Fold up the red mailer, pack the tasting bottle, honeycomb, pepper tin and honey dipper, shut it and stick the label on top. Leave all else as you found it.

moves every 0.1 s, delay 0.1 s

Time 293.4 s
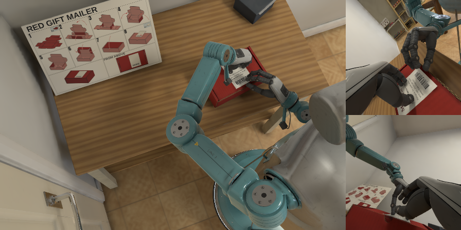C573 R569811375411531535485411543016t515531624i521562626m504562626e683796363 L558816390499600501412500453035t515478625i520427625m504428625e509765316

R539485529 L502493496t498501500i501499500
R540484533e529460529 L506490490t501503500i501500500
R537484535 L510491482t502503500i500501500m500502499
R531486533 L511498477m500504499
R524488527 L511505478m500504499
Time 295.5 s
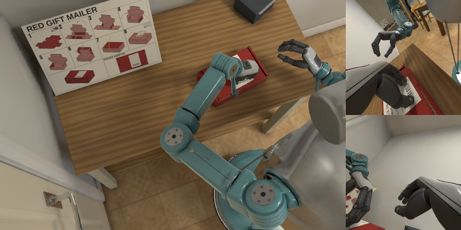C573 R595800398411531534485411543016t515531624i521562626m504562626e701770380 L564817380500600500412500453039t515480624i521426625m504427625e505767310

L496484499t501503500
L488475497t500502500i500499500m500497501
L475473493i500502500m500502500
L463477489
L455481487m500503499
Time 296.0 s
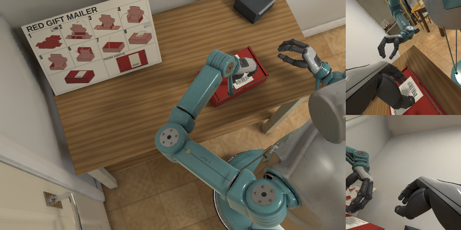C573 R595800398411531534485411543016t515531624i521562626m504562626e701770381 L558808378500600500412500453046t516483624i521422625m504421626e500762308

L451483485
L450484484
L454486485
L461489487
L473492491
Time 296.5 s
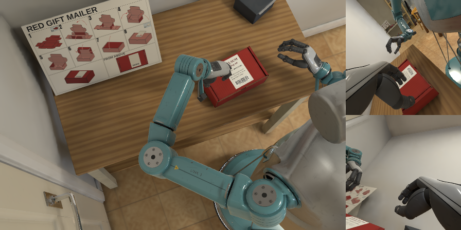C573 R595800398411531534485411543016t515531624i521562626m504562626e701770380 L534799371500600501412500453045t516483624i521423625m504424625e490757295

L487496496
hold
hold
hold
hold
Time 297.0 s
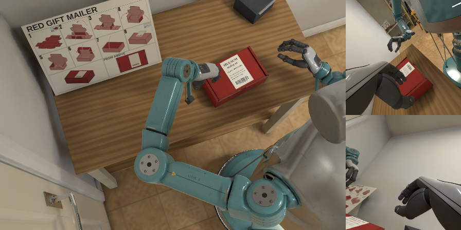C573 R595800398411531534485411543016t515531624i521562626m504562626e701770380 L527797368500600500412500453045t516483624i521423625m504424625e488756291

hold
hold
L501501500
hold
hold
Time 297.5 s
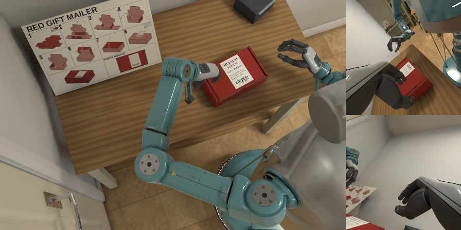C573 R595800398411531534485411543016t515531624i521562626m504562626e701770380 L527797368500600500412500453045t516483624i521423625m504424625e488756291

hold
hold
hold
hold
hold
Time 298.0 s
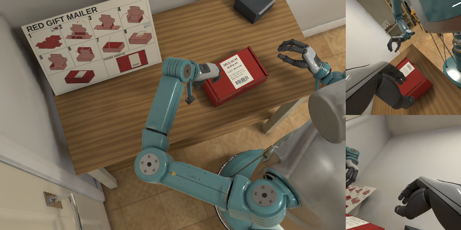C573 R595800398411531534485411543016t515531624i521562626m504562626e701770380 L527797368500600500412500453045t516483624i521423625m504424625e488756291

done
